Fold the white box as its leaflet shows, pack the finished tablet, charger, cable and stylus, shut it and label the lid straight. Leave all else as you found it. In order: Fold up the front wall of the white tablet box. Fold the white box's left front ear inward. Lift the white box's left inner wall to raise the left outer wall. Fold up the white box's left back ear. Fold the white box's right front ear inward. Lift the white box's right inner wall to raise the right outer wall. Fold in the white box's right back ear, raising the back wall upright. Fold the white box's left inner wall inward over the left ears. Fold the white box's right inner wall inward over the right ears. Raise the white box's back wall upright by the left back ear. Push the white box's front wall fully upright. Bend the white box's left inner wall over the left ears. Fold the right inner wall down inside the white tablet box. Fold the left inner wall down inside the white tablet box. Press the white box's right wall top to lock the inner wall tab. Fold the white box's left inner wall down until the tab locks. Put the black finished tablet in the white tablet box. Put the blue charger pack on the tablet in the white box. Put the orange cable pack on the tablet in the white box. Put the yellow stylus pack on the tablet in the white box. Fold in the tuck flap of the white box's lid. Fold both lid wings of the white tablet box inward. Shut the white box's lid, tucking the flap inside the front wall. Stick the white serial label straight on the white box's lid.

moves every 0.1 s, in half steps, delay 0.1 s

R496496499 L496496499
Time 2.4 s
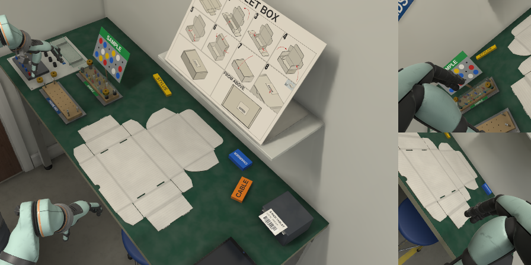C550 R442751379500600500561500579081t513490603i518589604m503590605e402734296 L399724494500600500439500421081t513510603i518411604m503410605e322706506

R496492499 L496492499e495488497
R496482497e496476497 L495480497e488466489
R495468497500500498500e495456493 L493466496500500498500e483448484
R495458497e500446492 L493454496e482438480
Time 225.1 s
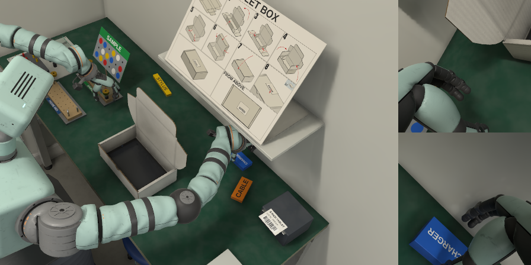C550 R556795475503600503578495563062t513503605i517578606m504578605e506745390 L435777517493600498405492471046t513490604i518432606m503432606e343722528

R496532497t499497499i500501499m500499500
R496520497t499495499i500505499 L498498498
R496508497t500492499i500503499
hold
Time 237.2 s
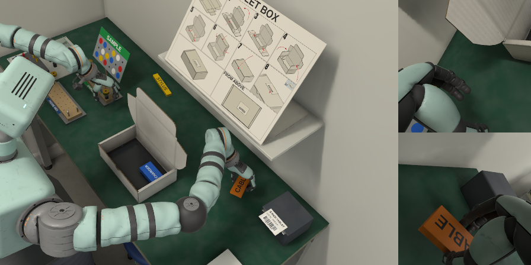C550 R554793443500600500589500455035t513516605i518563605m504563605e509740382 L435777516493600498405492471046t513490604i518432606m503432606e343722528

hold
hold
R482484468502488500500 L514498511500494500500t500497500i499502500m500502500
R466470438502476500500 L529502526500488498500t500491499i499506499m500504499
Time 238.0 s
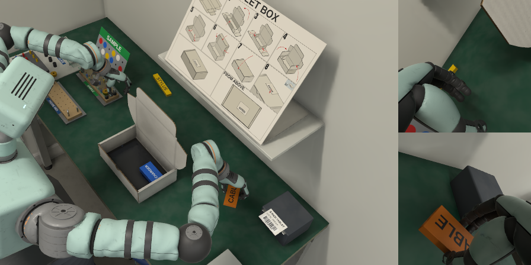C550 R544786428501600501598499479034t513516604i518563605m504563606e511735361 L446778527493600496410492458039t513486604i518434605m503434605e352726530

R439478451498464502500 L562508558502486498500e567518502
R436480454500464502500 L562508556502492498500
R433482460500464502500 L564510554510496500500
R429484467500462502500 L566512555518498504500
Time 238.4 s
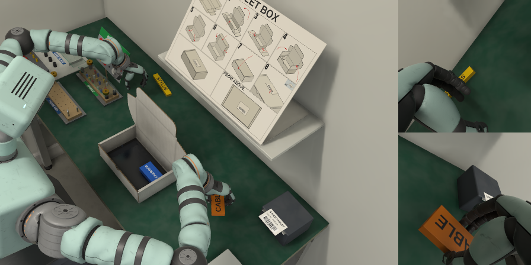C550 R531782418501600501600499506034t513516604i518563605m504563606e508729343 L460781540493600496414492450042t513488604i518433605m503433605e366730530

R426484481500462502500 L567514553522500504500
R425488497500464502500 L566516548526502503500
R427490516500464500500 L564522548528502502500
R428492530500464500500 L560528547527500499500
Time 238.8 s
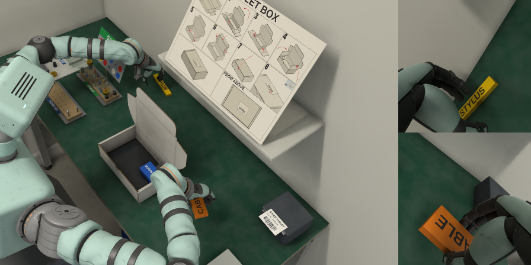C550 R517780415500600501595499530034t513516604i518563605m504563606e505725334 L473785550490599509414496449042t513488604i518433605m503433605e383735527

R435494546500464502500 L546524536519500498500
R442496555500464502500 L530516524509500496500
R440496561500470500500 L514508511
R440496565500478500500e523520576
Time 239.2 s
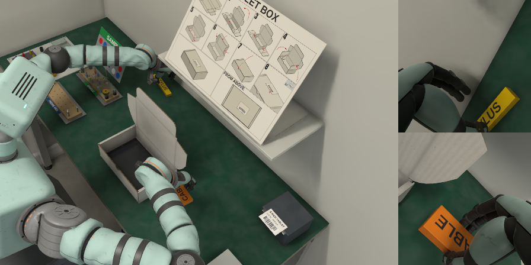C550 R502779426500600500582500557034t513516604i518563605m504563606e508729340 L484791559491597521414503449042t513488604i518433605m503433605e395740522

R436498571500488500500
R431498576
R431496580
R432496580 L498496500
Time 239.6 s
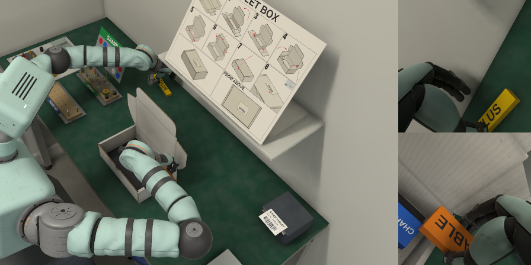C550 R488779442501600500578500563034t513516604i518563605m504563606e512732362 L484791559491597522414504449042t513488604i518433605m503433605e396740521

R434498580
R434498580
R433498578
R435502577t502516497i499489498m500494498
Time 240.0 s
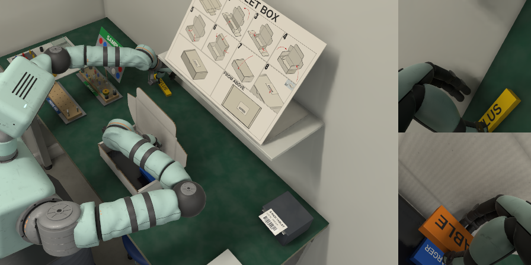C550 R474780461501600499578500563034t513516604i518563605m504563606e508732389 L485791560491597522414504449042t513488604i518433605m503433605e396740521

R440516573
R445536566
R465566542e468566538
R487584516
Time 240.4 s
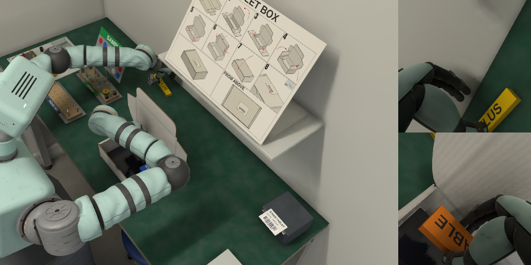C550 R461786476501600499578500563034t514516605i518563605m504563605e498734409 L484791560491597522414504449042t513488604i518433605m503433605e396740521

R498566500
R501536494
R501516496
R500506498t501513498i500492499m500496499
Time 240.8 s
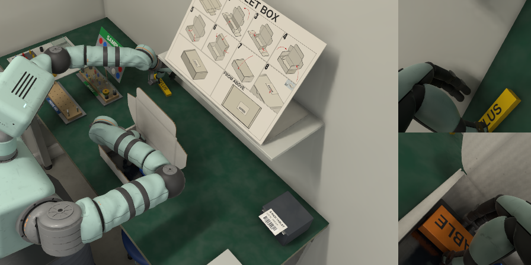C550 R461799477501600500578500563034t514516605i518562605m504563605e495746410 L485791560491597522414504449042t513488604i518433605m503433605e396740521

R498502498t500504500i500497500m500499500
Rt500499500i500501500m500501500
Rt500499500i500501500m500501500
Rt500499500i500502500m500502500
Rt500498500i500502500m500502500
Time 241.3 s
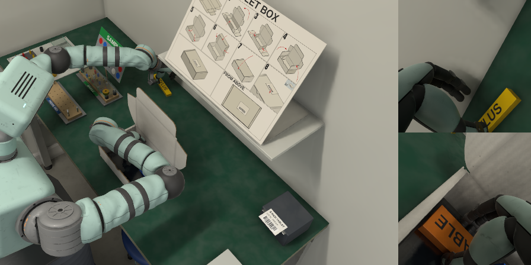C550 R461800477500600500578500563039t514513605i518565606m504565605e495747410 L484791560491597522414504449042t513488604i518433605m503433605e396740521

Rt500495500i500506500m500505500
Rt500493500i500507500m500506500
Rt499495500
hold
hold
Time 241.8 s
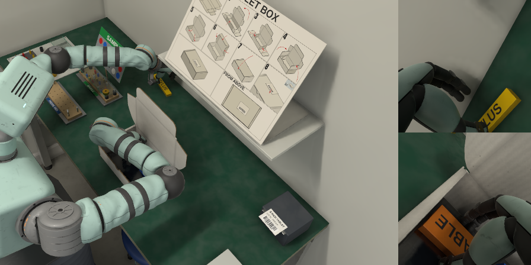C550 R461800477500600500578500563051t513507605i518571606m504570605e495747410 L484791560491597522414504449042t513488604i518433605m503433605e396740521

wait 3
L497494495
hold
hold
L499496496
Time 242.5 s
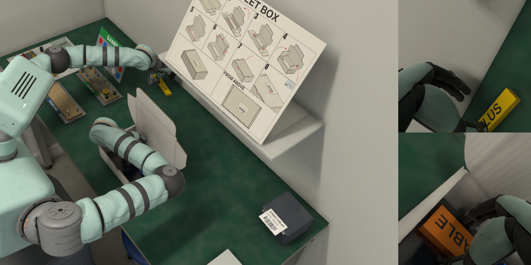C550 R461800477500600500578500563052t513507605i518572606m504571605e495747410 L484791559491597522414504449042t513488604i518433605m503433605e396740521

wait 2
R499480496m500501500 L498518498502502500500
R499458496 L498538498502504502500t500499500
R499430494 L498540498500504502500t500495500i500503500m500502500
R500412490 L498534498t500498500i500502500
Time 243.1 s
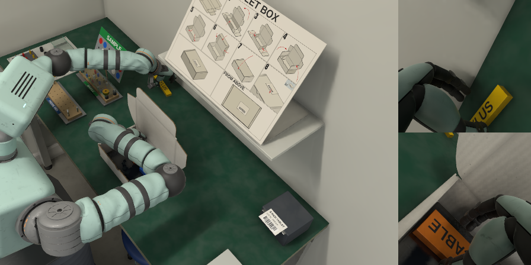C550 R461794477500600500578500563053t513507605i518572606m504572605e495744410 L484796559490597523413503451042t513487604i518433605m503433605e396742521

R509418475 L498524498t500496500i500502500
R520438463 L499516496t500501500m500501500
R516464473 L499508496
Lt500501500
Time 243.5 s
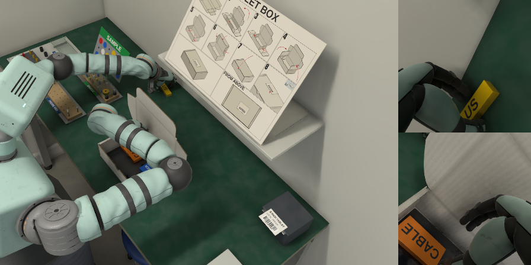C550 R463779473500600500578499563053t513507605i518572606m504572605e499732406 L484802560491597522413503451037t513484604i518435605m503435605e397746520

hold
Lt500498500i500503500m500503500
Lt500495500i500505500m500505500
Li500505500m500505500
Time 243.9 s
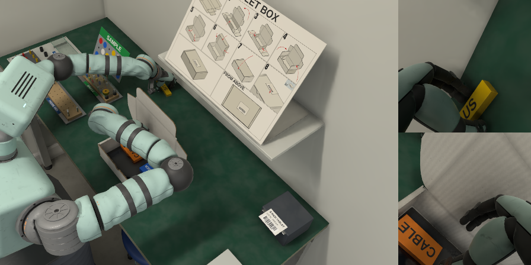C550 R464778472500600500578500563053t513507605i518572606m504572605e500731405 L484802560491597522413503451035t513485604i518437605m503437605e397746519

Lt500496500i500505500m500505500
Lt500496500i500505500m500505500
Lt500496500i500505500m500505500
Lt500496500i500505500m500505500
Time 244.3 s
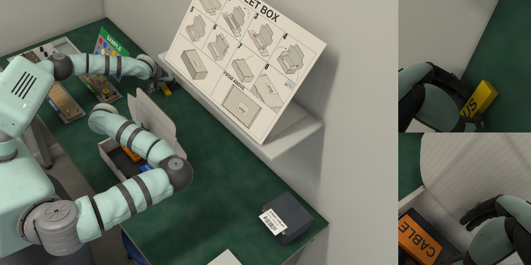C550 R464778472500600500578500563053t513507605i518572606m504572605e500730406 L484802560491597522413503451025t513480604i518443605m503443605e397746519

Lt500496500i500506500m500505500
Lt500501500i500506500m500501500
Lt500495499i500504499m500502499
Lt501487497i500506497m500503498
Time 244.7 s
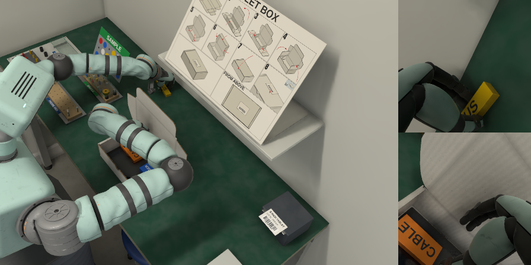C550 R464778472500600500578500563053t513507605i518572606m504572605e500730406 L484802560491597522413503451020t513479605i518448606m503447606e397746519

Lt502481494i500508496m500505497
R504496493 L499494496t502483495m500505498
R526492462 L499484496t501483495i499511497m500506498
R549490430 L497472495t501484495e500484502
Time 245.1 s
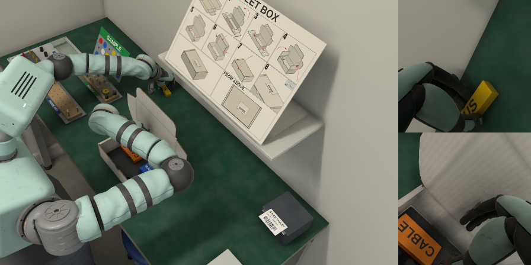C550 R465778470500600500578500563053t513507605i518572606m504572605e500730405 L484802560491597522413503451017t513476604i518447605m503447605e397746519

R561490414 L490450490
R558492416e537512397 L485438485
R535496448e522514433 L488456487
R510498482 L495484495500500500500
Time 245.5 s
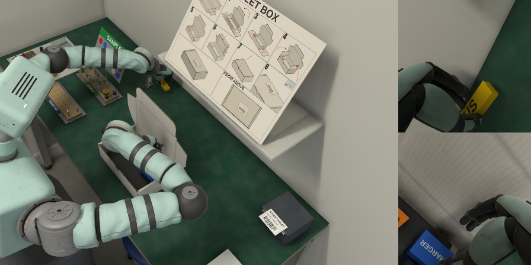C550 R477777454500600501578499563053t513507605i518572606m504572605e509731385 L483792558491597523413503451017t513476604i518447606m503447605e394740522

hold
hold
hold
R498496498
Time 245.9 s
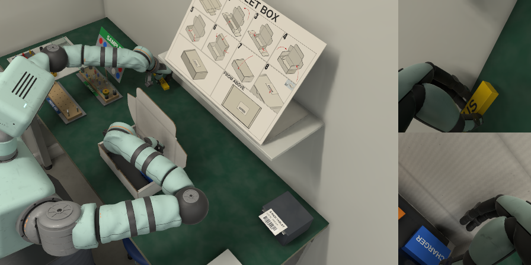C550 R477777453500600500578500563053t513507605i518572606m504572605e509731383 L483792558491597523413503451017t513477604i518447606m503447605e393740523

R509496487500496500500t500504500i500496500m500495500 L498484489498498500500
R524496472500490502500t500509500i500491500 L499466477494498499500
R542496454499484504500t500504500i500496500m500495500 L498446461490496498500
R560496435497478504500t500503500i500495500m500495500 L495428446486492497500
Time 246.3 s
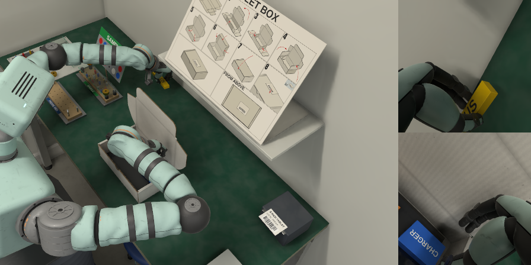C550 R480777451500600500575500566046t513510605i518568606m504569605e510732377 L483789556491597521413503450017t513476604i518447606m503447605e393738523

R571496425496476501500t500499500i500498500m500499500 L483426435484490497500
R573494425496476501500t500504499i500495499m500499499 L466434426482490496500
R574494429497474504500t500502500i500499500m500498500 L448452426482490496500e456466515
R575496432497474504500t500503500i500497500 L433468429482492496500e441468517
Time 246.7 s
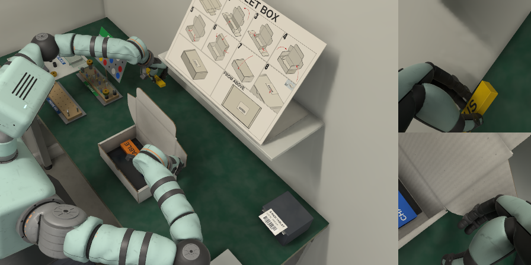C550 R495776435498600497563504578039t513513605i518563606m504565605e510732349 L479774542493599510417500444017t513477604i518447606m503447605e387731526

R567496440496478501500t500508499i500495499m500496500 L422482433484492497500
R548494457498482500500t500501500i500501500m500499500 L414492439488494500500
R528496475498488500500 L408500450492498500500
R510498490 L404504460494498501500
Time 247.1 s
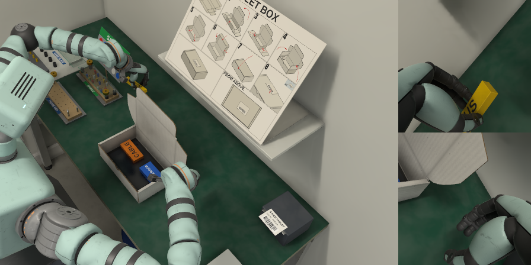C550 R510776422497600495548506587031t513518604i518561605m504562605e503726330 L461770526496600499420496440017t513476604i518447606m503447605e372725529

L404504460
R498496500 L406506450498498502500
L421508437500498502500
L443510421499498504500
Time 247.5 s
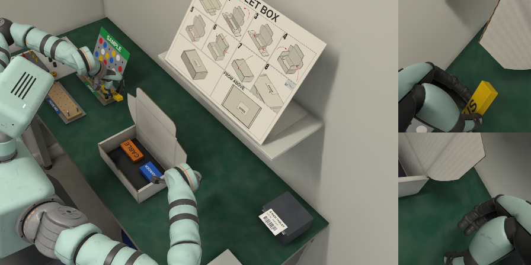C550 R511776421497600494547507588034t513516605i518563606m504563605e502726329 L441771516497600498421496439017t513476604i518447606m503447605e355721529

L476510409503498507500
L513512405508498510500
L540510404512498513500
L548510406514498513500
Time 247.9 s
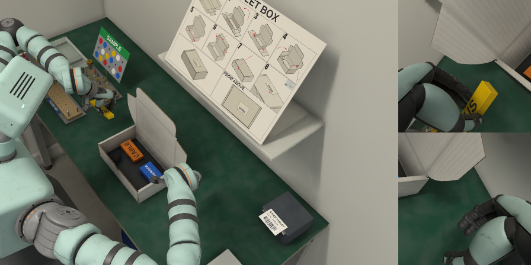C550 R511776421497600494547507588034t513516605i518563606m504563605e503726329 L439774496492600502422495438017t513476604i518447606m503447605e363721529

L550508406516500513500
L550508406514500511500
L548508408511500508500
L547510410507500506500
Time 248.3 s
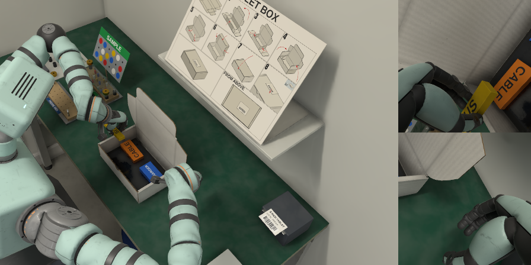C550 R511776421497600494547507588034t513516605i518563606m504563605e502726329 L449777479483598512423495437017t513476604i518447606m503447605e397716520

L546518416504502503500
L542536423
L530560445e552554456
L512582474e528578481
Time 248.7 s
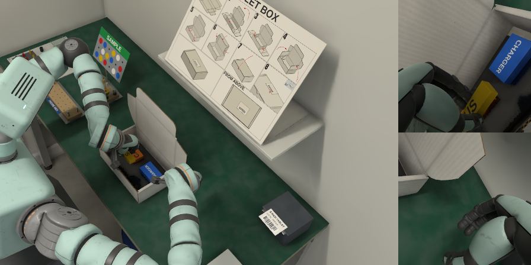C550 R511776421497600494547507588034t513516605i518563606m504563605e503726329 L460784459480597517423495437017t513476604i518447606m503447605e418715502

L499578494t500484495i500512495e513572495
L496552499498500498500e504550501
L496526499
L496510499
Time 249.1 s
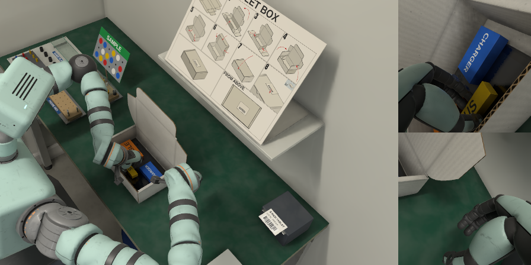C550 R511776422497600494547507588034t513516605i518563606m504563605e503726329 L461798457480597516423495437017t512477604i518448605m503447605e422728499

Lt500492498i499505498m501503499
L498500502t501500500i499500500m500500501
Lt500501500i500499500m500499500
Lt500501500i500498500m499498500
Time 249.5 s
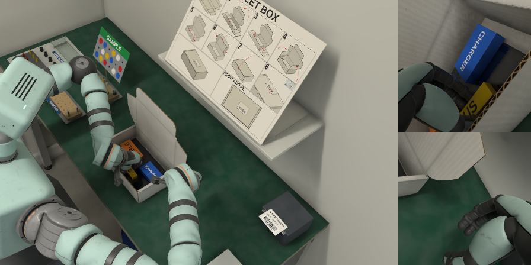C550 R511776421497600494547507588034t513516605i518563606m504563605e502726329 L461799457481597516423495437019t512479605i518448605m503447606e422729499

Lt500501499i501497500m500497499
Lt500502500i500496501m500497500
Lt500506500i500490501m500492500
Li500488500
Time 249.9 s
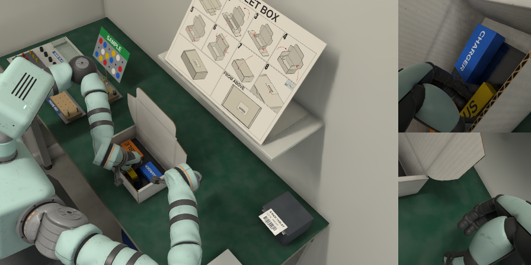C550 R511776421497600494547507588034t513516605i518563606m504563605e503726329 L461799457481597516423495437023t512481604i518446605m503443605e422730499

L498498500t501502500i500487500
Li500490500m501498500
hold
hold
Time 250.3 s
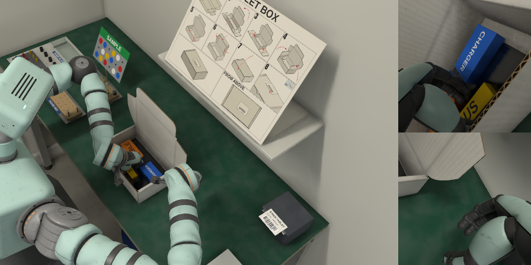C550 R511776421497600494547507588034t513516605i518563606m504563605e503726329 L461799457481597516423495437035t513484604i518435605m503437605e422730499

hold
Li500499501
hold
Li500500501
R496498501 Li500501500
Li500501500
Li500501500
R498496502 Li500502500
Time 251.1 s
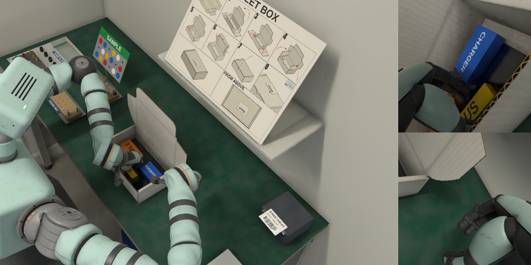C550 R511776421497600494547507588034t513516605i518563606m504563605e503726329 L461799457481597516423495437035t513484604i517435605m504437605e422729499

hold
R498492500 L496494499i500502500e498492498
R496480499e498492500 L496482499i501503500e498462489
R494464499e496480499 L496466499e496436481
R494452499502500498500e494470501 L496454499500500498500i500501500e492424478
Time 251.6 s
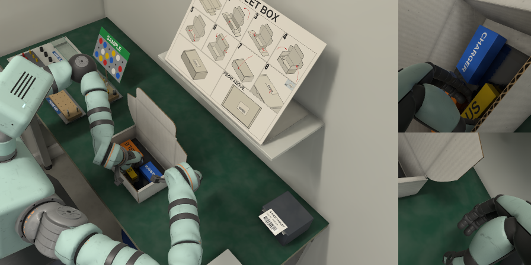C550 R511775422497600494547507588034t513516605i518563606m504563605e502725329 L461798457481597516423495437035t513484604i517436605m504437605e422725498

R496444499e494464501 L496444499e488420479
R498446500e495464503 L498444500500500500500e488428481
R498456500e495468503 L498456502e489446485
R498462502e495472503 L498462502e490456488
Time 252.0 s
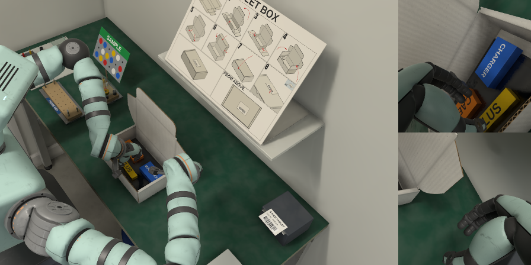C550 R510763421497600495547505588034t513516605i518563606m504563605e501716329 L461786457482597516423496437034t513484604i518438605m504437605e420707493

R498464502e495472505 L498464502e490458490
R498462500e495470503 L498462500e490456488
R496462499e495470503 L498462500e490460488
R496460499e495468505 L498460500e490458490
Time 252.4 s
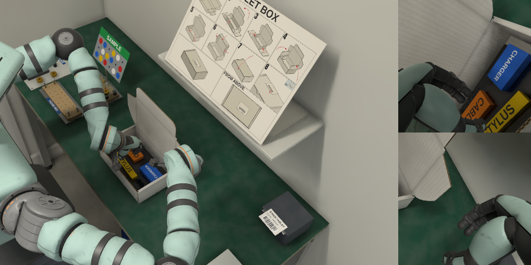C550 R511755421497600495547506588034t513516605i518563606m504563605e499709329 L461778457481597516423496437034t513484604i518438605m504437605e418697490

R498458502e495466505 L498460502e490456490
R498460502e497466505 L496460501e490454488
R500464502e497468505 L498464502e492460490
R498468502498500502500e497472505 L498468500e494464491
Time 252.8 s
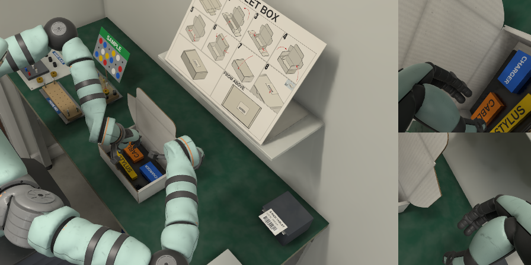C550 R511746421497600495547506588034t513516605i518563606m504563605e498701329 L461770457481597516423496437034t513484604i518438605m504437605e416686488

R498474502e497474505 L498472500e494466489
R498486500e497484504 Le498478491
L496496499498500502500
L498498502
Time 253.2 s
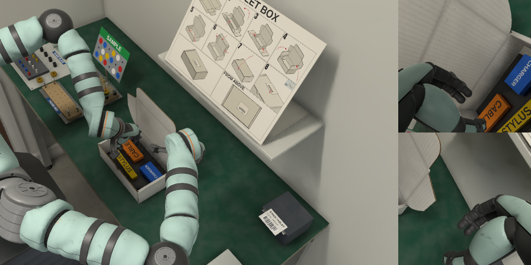C550 R511742421496600494547507588034t513516605i518563606m504563605e497696330 L461765457481597516423495437034t513484604i518438605m504437605e415679485

hold
hold
R493496503t500501500i500499500 L496492501i500501500
R479504512502502500500t500505500i500494500m500495500 L489478516t500496500i500505500m500505500
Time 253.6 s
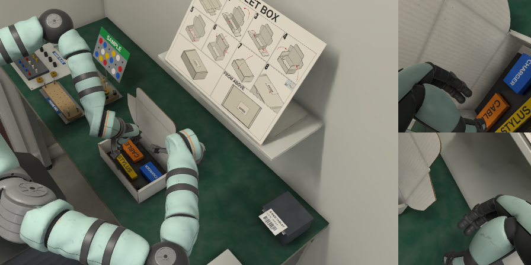C550 R511742422496600494547507588034t513516605i518563606m504563605e497696330 L461765457480597515423494437034t513484604i518438605m504437605e415679486

R467512524504504503500 L483464535500500498500
R463516529510510510500t500502500i500498500m500498500 L479454551495500495500t500496500m500505500
R469516530517518516500t500505499i500496499m500499500 L476448558488500489500i500502500m500501500
R481516533521522519500t500502500i500499500m500499500 L477450554481498482500t500493499i500506499m500502500
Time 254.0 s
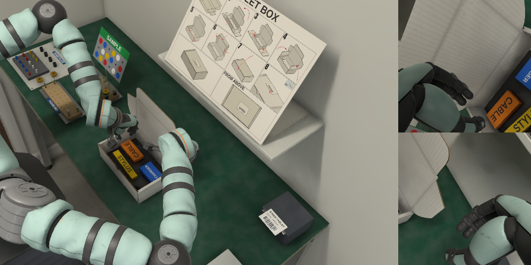C550 R506745426492600498551506586026t513520605i518558606m504559605e498699332 L459759464482597514423495437026t513480604i518442605m504442605e409674492

R491514533522524521500t500505499i500496499m500498499 L478456547476498479500t499500500i500501500m500501500
R503512535524524521500t501510498i500493499m500496499 L479460545474500476500t500495499i500504499m500503499
R513510535522524521500t500499500i500501500m500499500 L479460545472500476500t500502500i500497500m499500500
R519508535522522521500 L479462545472498476500m500499500
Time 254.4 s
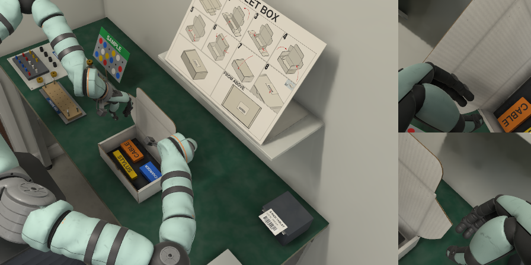C550 R503749433480597514563502578020t513524604i518555605m504557605e498706334 L455751473495600499422496437020t513477604i518445605m504443605e389672508

R520506533523522519500 L479462545473498474500t500502501
R515504526518518514500 L481462545473500474500
R511502517512512511500 L481464545472500476500
R505498507507506506500 L486466546472498476500
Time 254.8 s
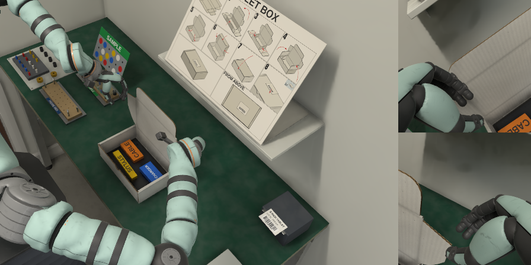C550 R508751442469588535576501565022t513522604i518557605m504557605e497712336 L452742484517596476422498438023t513478604i518443605m504443605e366675518

L495468546472498476500
L510476543472500476500
R498498500 L526486540473500474500e481520504
L538498532473498474500e503528507
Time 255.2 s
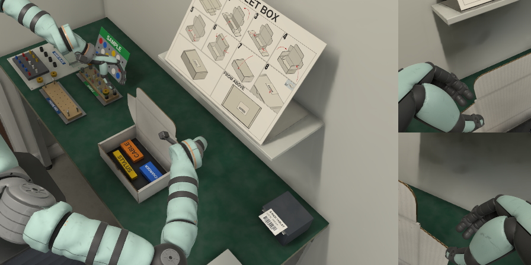C550 R509751443468586539577501563022t513522604i518557605m504557605e497713337 L451736492531586459422498437023t513478605i518443605m504443605e351678521

L542506523474498476500
L536506516479498481500
L525504509485498485500
L512500502
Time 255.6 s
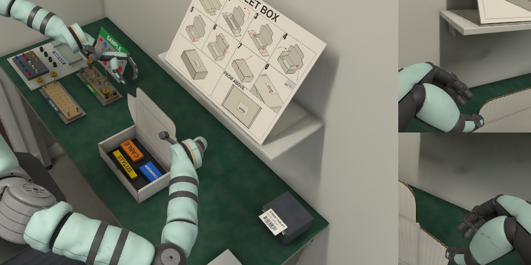C550 R509751443468586538577501563022t513522604i518557605m504557605e497713337 L460736498545569444422500437023t513478605i518443605m504443605e352684522

hold
hold
hold
hold
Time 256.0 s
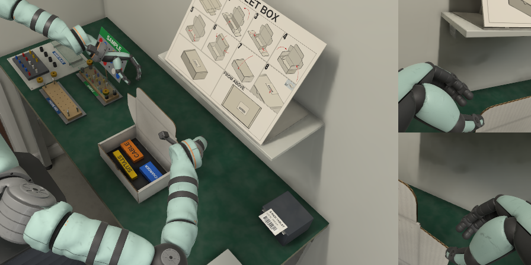C550 R508751443468586539577501563022t513522604i518557605m504557605e497713337 L462736499549564441423501436023t513478605i518443605m504443605e353687522

hold
L498498500
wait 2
L508514481
L519532467
